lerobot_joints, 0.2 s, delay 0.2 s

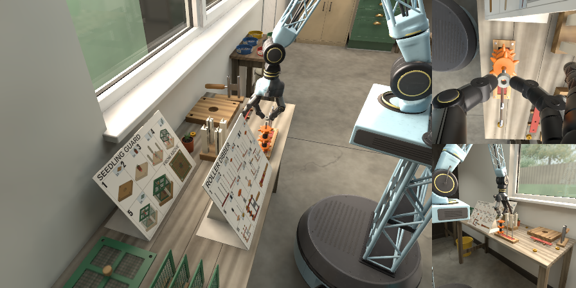R joints -6 23 13 130 -11 27 15, 518 142 213, 0 0 -100, 98 22 0, 17, tips 0 -22 176, 30 99 175, 0 19 178, -30 99 175. Torso joints 518. Camera 125 1133 877, 44 -66 -61, -84 -54 -3
{"j1.pos": -6.1, "j2.pos": 23.2, "j3.pos": 12.6, "j4.pos": 130.5, "j5.pos": -10.8, "j6.pos": 27.0, "j7.pos": 14.8, "grip.pos": 11, "thumb_x.pos": 0.0, "thumb_y.pos": -21.7, "thumb_z.pos": 175.9, "index_x.pos": 30.3, "index_y.pos": 99.4, "index_z.pos": 174.9, "middle_x.pos": 0.0, "middle_y.pos": 18.8, "middle_z.pos": 177.9, "ring_x.pos": -30.3, "ring_y.pos": 99.0, "ring_z.pos": 175.0, "t1.pos": 518.1}

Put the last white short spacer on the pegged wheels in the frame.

{"j1.pos": -7.4, "j2.pos": 25.6, "j3.pos": 11.4, "j4.pos": 130.7, "j5.pos": -11.9, "j6.pos": 24.4, "j7.pos": 16.0, "grip.pos": 2, "thumb_x.pos": 0.0, "thumb_y.pos": -15.4, "thumb_z.pos": 174.0, "index_x.pos": 30.3, "index_y.pos": 99.2, "index_z.pos": 175.0, "middle_x.pos": 0.0, "middle_y.pos": 10.3, "middle_z.pos": 175.0, "ring_x.pos": -30.3, "ring_y.pos": 98.8, "ring_z.pos": 175.1, "t1.pos": 518.2}
